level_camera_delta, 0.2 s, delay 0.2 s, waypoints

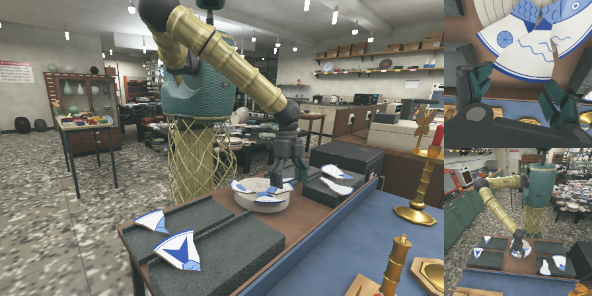R 233 301 645, 9 98 -18, 90 0 43, 96. Base. Camera 1213, 1 28 96, 100 -2 0

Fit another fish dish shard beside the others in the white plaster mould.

R535515515499455498489 B500500500
